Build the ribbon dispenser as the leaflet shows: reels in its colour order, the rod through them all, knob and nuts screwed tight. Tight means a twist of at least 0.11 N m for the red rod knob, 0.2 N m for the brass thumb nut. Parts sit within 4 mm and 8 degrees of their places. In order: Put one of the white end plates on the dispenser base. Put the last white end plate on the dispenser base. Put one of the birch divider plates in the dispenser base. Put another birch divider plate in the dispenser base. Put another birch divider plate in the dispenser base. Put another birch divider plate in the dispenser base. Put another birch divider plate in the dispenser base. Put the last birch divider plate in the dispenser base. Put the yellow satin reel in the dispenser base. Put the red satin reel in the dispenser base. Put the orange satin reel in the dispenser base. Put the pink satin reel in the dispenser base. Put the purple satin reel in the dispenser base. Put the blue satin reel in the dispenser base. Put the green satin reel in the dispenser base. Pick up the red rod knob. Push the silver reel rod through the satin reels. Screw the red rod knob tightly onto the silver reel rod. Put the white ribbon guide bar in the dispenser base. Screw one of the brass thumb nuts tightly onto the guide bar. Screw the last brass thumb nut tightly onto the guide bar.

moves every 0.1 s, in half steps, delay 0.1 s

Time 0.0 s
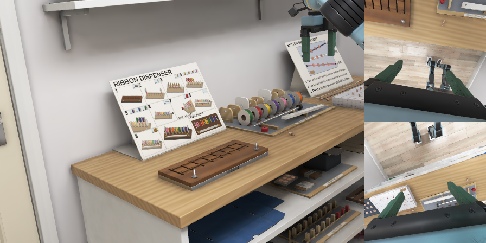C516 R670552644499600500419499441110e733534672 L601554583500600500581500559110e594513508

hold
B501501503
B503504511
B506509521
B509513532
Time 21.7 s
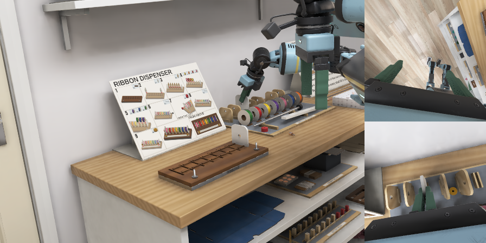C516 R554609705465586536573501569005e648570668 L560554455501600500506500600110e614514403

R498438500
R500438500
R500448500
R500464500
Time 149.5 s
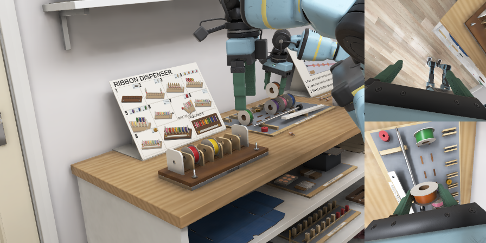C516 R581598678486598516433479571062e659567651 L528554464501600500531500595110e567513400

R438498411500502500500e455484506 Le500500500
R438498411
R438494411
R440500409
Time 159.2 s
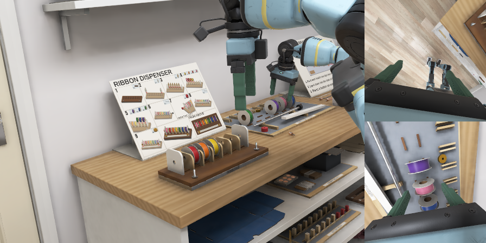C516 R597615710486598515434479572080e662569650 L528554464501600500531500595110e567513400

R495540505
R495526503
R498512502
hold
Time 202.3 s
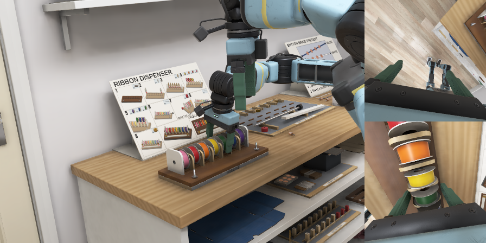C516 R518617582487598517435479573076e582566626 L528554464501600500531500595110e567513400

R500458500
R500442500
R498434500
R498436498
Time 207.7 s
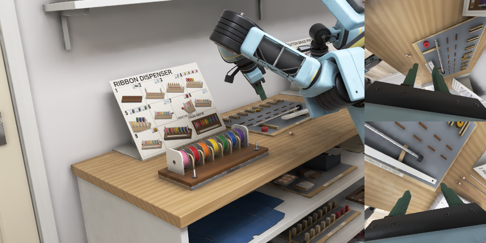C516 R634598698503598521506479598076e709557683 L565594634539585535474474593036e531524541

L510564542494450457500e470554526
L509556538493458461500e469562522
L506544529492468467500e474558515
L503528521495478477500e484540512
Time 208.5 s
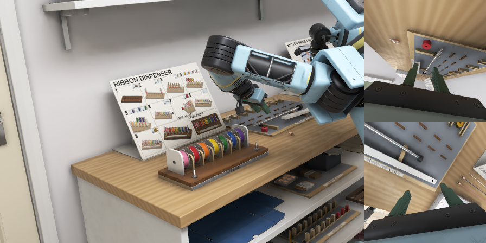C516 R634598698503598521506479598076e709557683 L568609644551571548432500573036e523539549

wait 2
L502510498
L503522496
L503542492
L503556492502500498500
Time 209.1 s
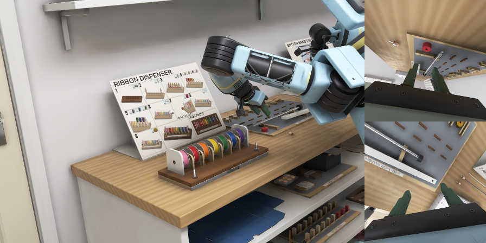C516 R634598698503598521506479598076e709557683 L568614644551571548432500573036e523541550

L503556494
L503548496
L500536498
L500526500
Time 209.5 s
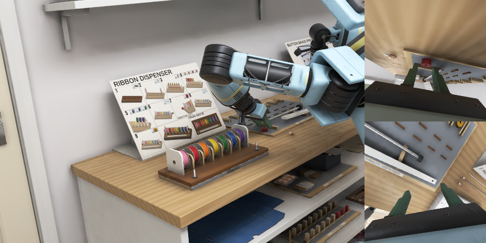C516 R634598698503598521506479598076e709557683 L569625643552570549432500573036e521547552

hold
L500504500
hold
L500500500500500500476
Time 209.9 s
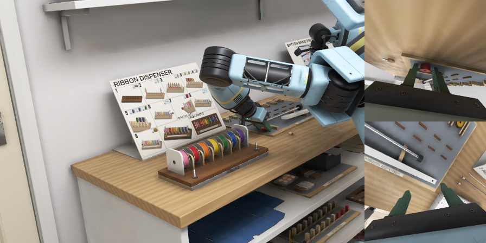C516 R634598698503598521506479598076e709557683 L569626643552570549432500573036e521548553

L500500500
hold
hold
L500496500
L500486500
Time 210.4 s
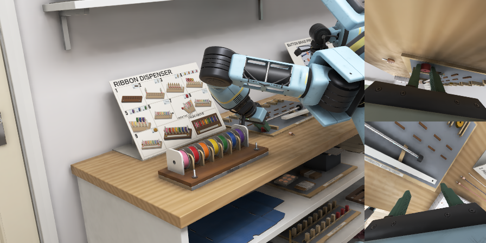C516 R634598698503598521506479598076e709557683 L569626643552570549432500573023e521548553

L500470500
L500454498
L500442498
L500436500
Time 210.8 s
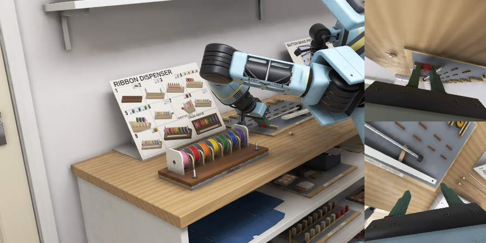C516 R634598698503598521506479598076e709557683 L569620643552570549432500573023e521545551

L500446500
L500462500
L502480500
L502492500
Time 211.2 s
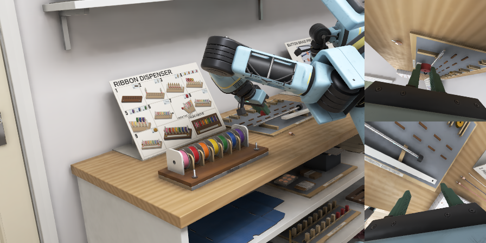C516 R634598698503598521506479598076e709557683 L569609643552570549432500573023e523539547

L500498500
hold
hold
L498492498
L495480495
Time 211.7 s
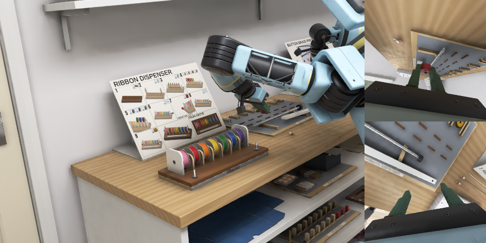C516 R634598698503598521506479598076e709557683 L569608642552570549432500573023e523539547

L489460490
L482444483
L475426476
L468416469
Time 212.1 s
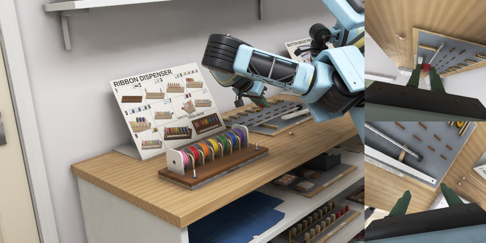C516 R634598698503598521506479598076e709557683 L566598640552570549432500573023e524537539

L459418460
L452426455
L452448455498500500500
L455468458
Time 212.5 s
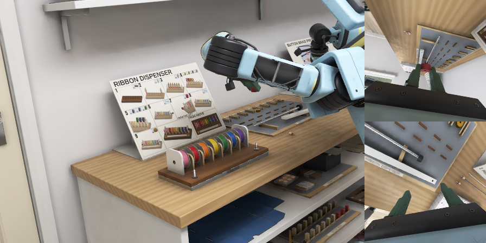C516 R634598698502598521506479598076e709557683 L557581631552570549432499573023e524540527

L466484469
L478494481
L491500493
L496500497
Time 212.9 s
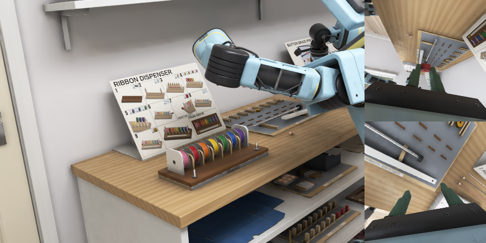C516 R634598698503598521506479598076e709557683 L550578626552570549432500573023e524543522

L500500500
hold
hold
B499503500
B498507500
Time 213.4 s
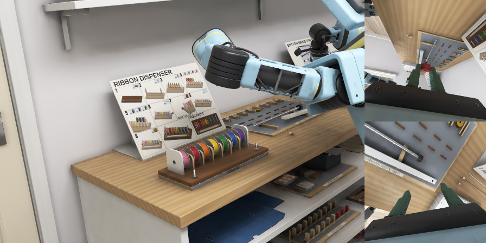C516 R634598698502598521506479598076e708557683 L550578626552570548432500573023e524543522

B496512500
B495516500
B494521500
B492525500
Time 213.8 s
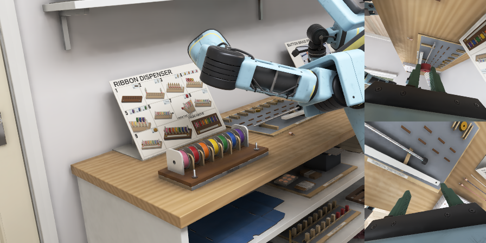C516 R629598693502598521506479598076e703557678 L545578621552570548432500573023e519543517

B491528500
B490531500
B490534500
B489536501
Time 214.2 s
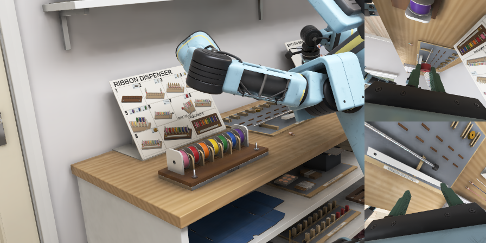C516 R620598684502598521506479598076e696557671 L537578612552570548432500573023e512543510

B489537501
B489538500
B489537500
B489536500
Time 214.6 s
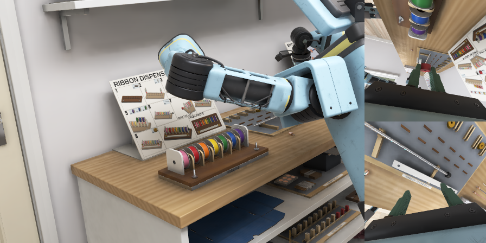C516 R608598672503598521506479598076e684557659 L524578600552570549432500573023e500543498

B489535500
B489533500
B490530500
B492527500
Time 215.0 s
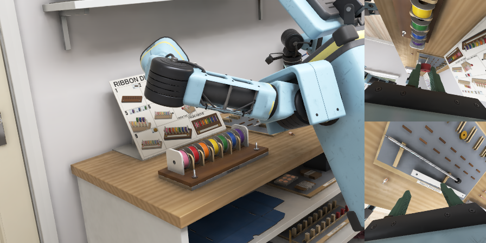C516 R595598660503598521506479598076e670557646 L512578588552570549432500573023e486543484

B493524500
B494519500
B495515500
B497511500
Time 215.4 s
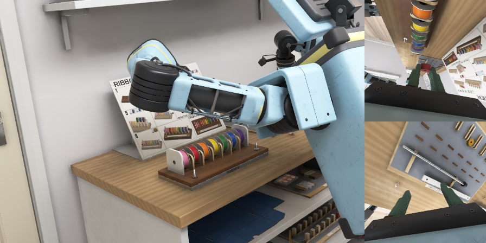C516 R589598654503598521506479598076e664557639 L506578581552570549432500573023e480543478

hold
hold
hold
hold
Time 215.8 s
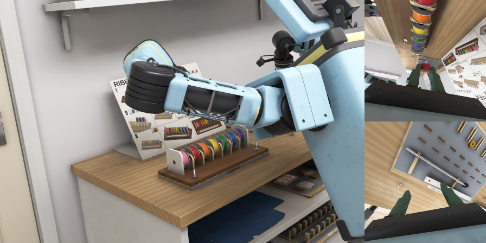C516 R588598653503598521506479598076e663557638 L505578581552570549432500573023e479543477

hold
hold
hold
hold
R502502502500506502500
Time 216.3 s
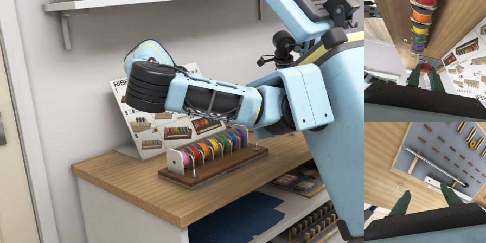C516 R588598653503598521506479598076e663557638 L505578581552570549432500573023e479543477

R501504506497514504500
R504506515495528507500
R505510521494542511500
R507514525492554513500
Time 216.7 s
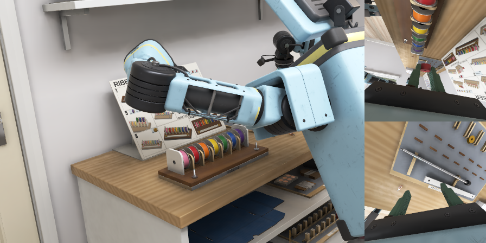C516 R588598654502598519517481597076e663558638 L505578581552570549432500573023e479543477

R506514529490562515460
R508514533490568515460
R508516533490570513460
R508516531488570513470
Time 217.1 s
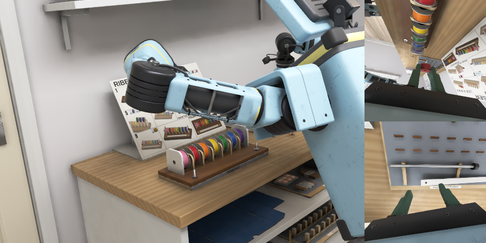C516 R590602662498599511565493575053e666562639 L505578581552570549432500573023e479543477

R508516531486568510500
R508514533487568508500
R508514533487570508500
R508516531485570506500
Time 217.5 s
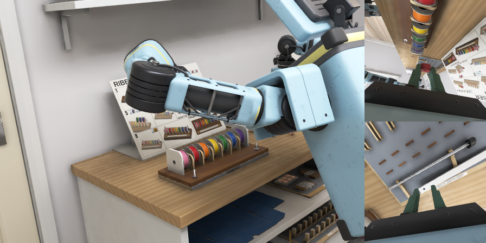C516 R592605669494600503594505533030e666565639 L505578581552570549432500573023e479543477

R508516531483570504500
R508514531483568504500
R508514533484570502500
R508514533482570500500
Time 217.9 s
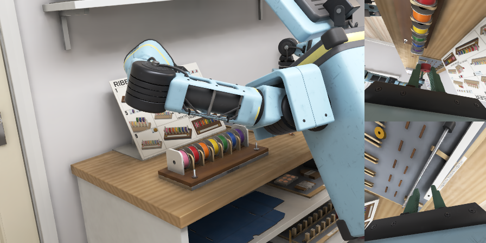C516 R594609676489599495598509480030e665568639 L505578581552570549432500573023e479543477

R508514531482566498500
R506514527484558498500
R505510523488546498500
R504506517492532499500
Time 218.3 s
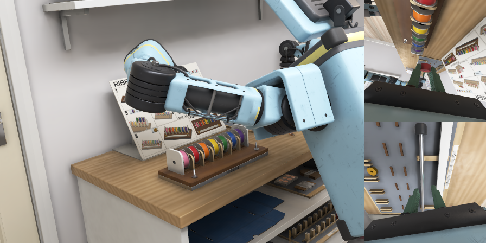C516 R595612682486598487578503437030e661569639 L505578581552570549432500573023e479543477

R503504510494520499500
hold
R500500500500502500500
R500500500
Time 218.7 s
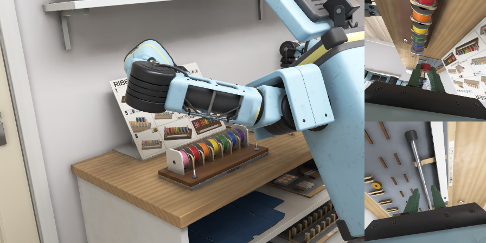C516 R596613684485598485569500428030e660569639 L505578581552570549432500573023e479543477

hold
hold
hold
R500508500
R502516502
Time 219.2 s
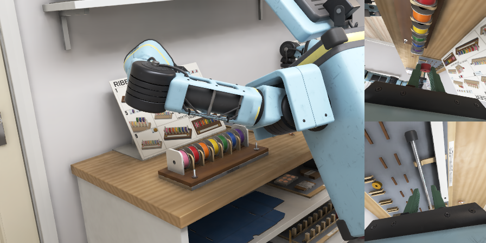C516 R596613684485598486569500428030e660569639 L505578581552570549432500573023e479543477

R503528506500502498500
R503538508
R499542504
R500538502
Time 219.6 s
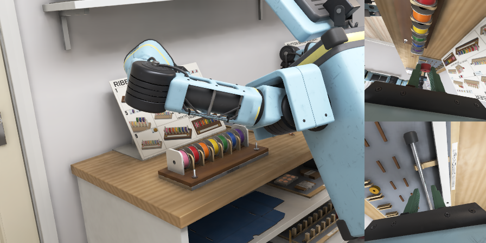C516 R596619685485598486568500427030e659573639 L505578581552570549432500573023e479543477

R500528500
R500520498
R500510500
hold
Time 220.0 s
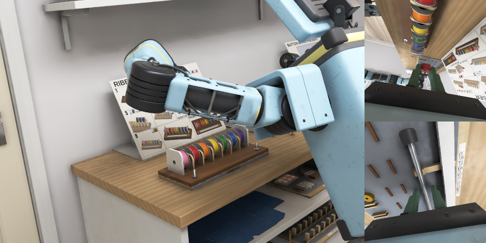C516 R596625685485598486569500427030e659575639 L505578581552570549432500573023e479543477

hold
R500500500500500500470
hold
hold
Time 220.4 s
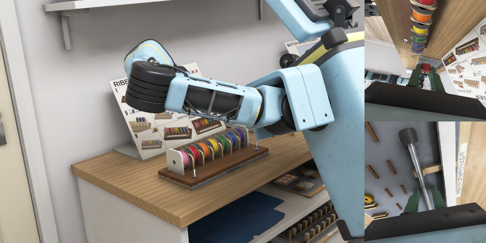C516 R596625685485598486568500427017e659575639 L505578581552570549432500573023e479543477

hold
R500498500
R500490500
R500480500
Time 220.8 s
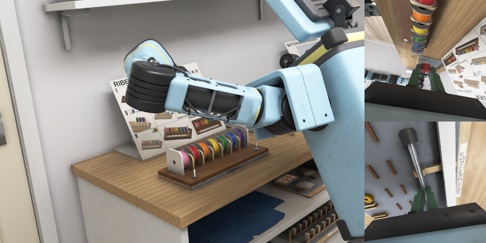C516 R596625685485598486568500427009e659575639 L505578581552570549432500573023e479543477

R500466500
R500454500
R500444500
R498444500
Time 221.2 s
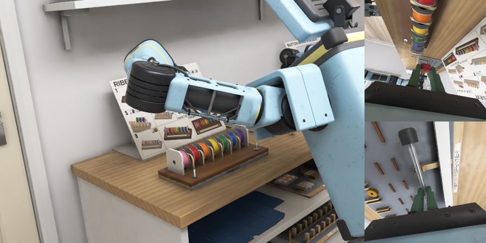C516 R596617685485598486568500427009e659570639 L505578581552570549432500573023e479543477

R500458500e496472499
R500474500
R500486500
hold
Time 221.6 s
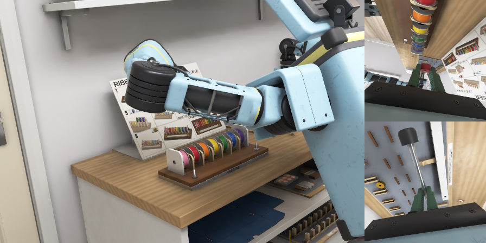C516 R596609685485598486568500427009e659566639 L505578581552570549432500573023e479543477

hold
hold
R495496491
R488492482
R478482467
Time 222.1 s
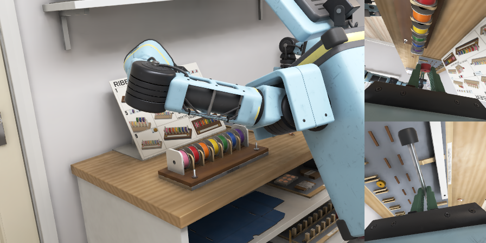C516 R596608684485598486568500427009e659566639 L505578581552570549432500573023e479543477

R468476451
R459472434
R450472420
R443478413
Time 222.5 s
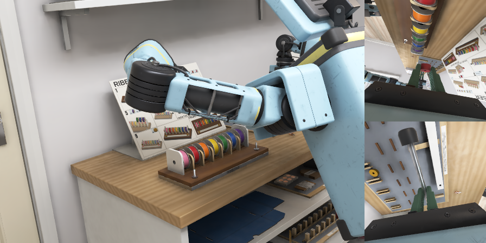C516 R588603672485598486568500427009e660565639 L505578581552570549432500573023e479543477

R442484411
R442490409498502500500
R442494409
R442500409
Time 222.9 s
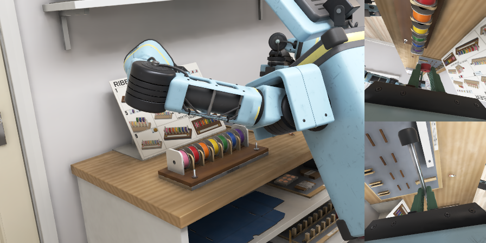C516 R575600653485598486567500426009e654564638 L505578581552570549432500573023e479543477

R444504411
R442506409
R442508409
R442508411
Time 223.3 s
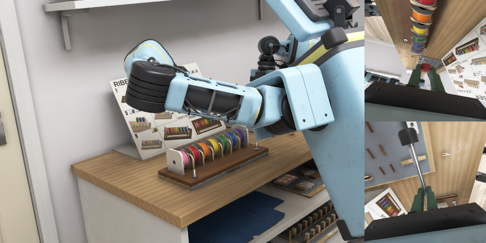C516 R562601633485598486568500426009e644564636 L505578581552570549432500573023e479543477

R443508413
R444506411
R445504414500502500500
R452502425
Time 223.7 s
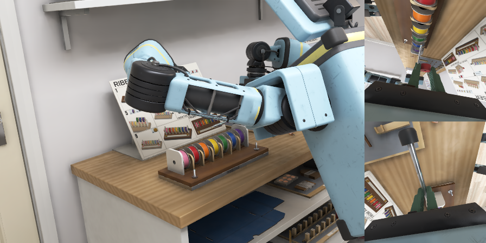C516 R550603614485598486567500426009e631564631 L505578581552570549432500573023e479543477

R460500440
R471498460
R483498475
R493500489
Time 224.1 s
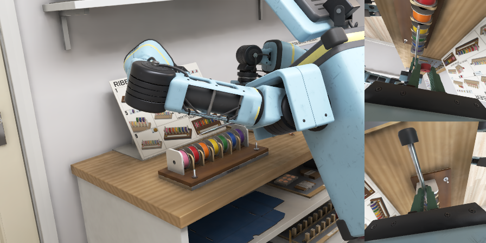C516 R542603603485598486567499426009e624564627 L505578581552570549432500573023e479543477

hold
hold
hold
hold
R511498510
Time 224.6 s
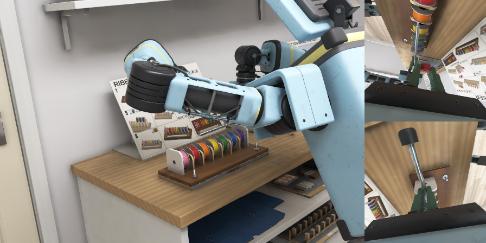C516 R541603602485598486567500426009e624564627 L505578581552570549432500573023e479543477

R523500521
R543500538
R559502553e568502534
R572502566e582502536
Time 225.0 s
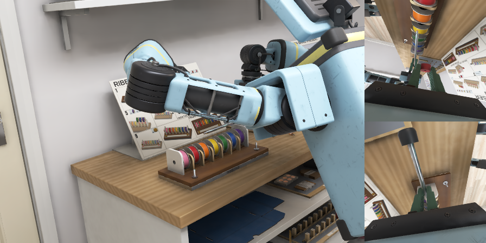C516 R550603609485598486567500426009e633564632 L505578581552570549432500573023e479543477

R579500571
R581500572500500500500
R579502571
R579502573
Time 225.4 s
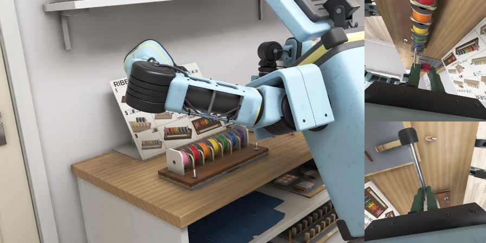C516 R567604625484598486567500426009e651566638 L505578581552570549432500573023e479543477

R577506569
R559528553
R536550533
R513558512500500500500
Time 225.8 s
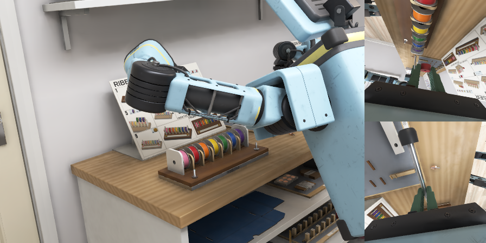C516 R580610637485598486567500426009e664570639 L505578581552570549432500573023e479543477

R495552495
R484532486
R480512481
R482500483
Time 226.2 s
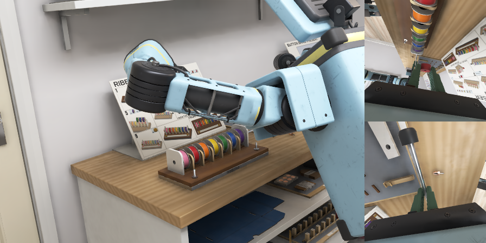C516 R578617634485598486567500426009e663574639 L505578581552570549432500573023e479543477

R487500488
R493498495
hold
hold
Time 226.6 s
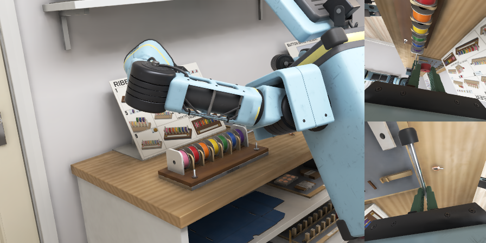C516 R576617633485598486567500426009e661574639 L505578581552570549432500573023e479543477

hold
R495500495
R489500490
R487500488
R489500490
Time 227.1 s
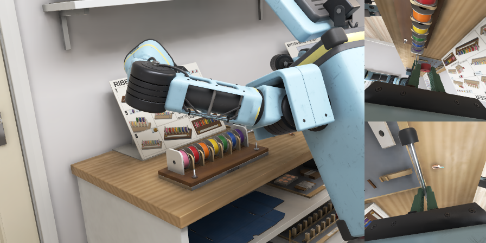C516 R575617632484598486567500426009e660574639 L505578581552570549432500573023e479543477

hold
R498498498
hold
hold
